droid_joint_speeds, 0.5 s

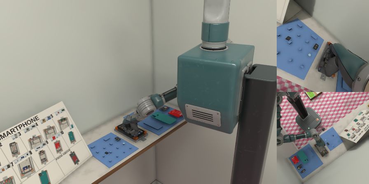R joints 38 46 -74 105 13 -66 79, 500 -147 886, -1 0 -100, 99 -15 -1, 5, tips 18 32 105, 18 62 106, 6 43 73, -10 40 65, -21 39 58. Torso joints 861. Base. Camera -190 712 1630, 54 -74 -41, -82 -57 -5

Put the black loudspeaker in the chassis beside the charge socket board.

[0.14, -0.57, -0.07, -0.36, -0.02, -0.13, -0.10, 0.91, 0.000, -0.005, 0.004, 0.000, 0.007, 0.005, 0.001, 0.000, 0.004, 0.000, 0.000, 0.002, 0.000, 0.000, 0.000, -0.001, 0.000, 0.000, 0.000]
